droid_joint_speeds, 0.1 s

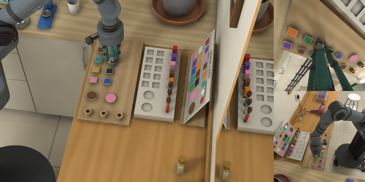R joints -36 34 52 102 -7 30 -53, 573 107 29, 1 0 -100, 73 -68 0, 31. Torso joints 793. Base. Camera 237 -1028 1477, 21 54 -82, 94 -35 1

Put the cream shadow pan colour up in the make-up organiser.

[0.05, -0.04, -0.08, -0.05, -0.04, 0.14, -0.04, 0.80, 0.001, 0.000, 0.000, 0.00]
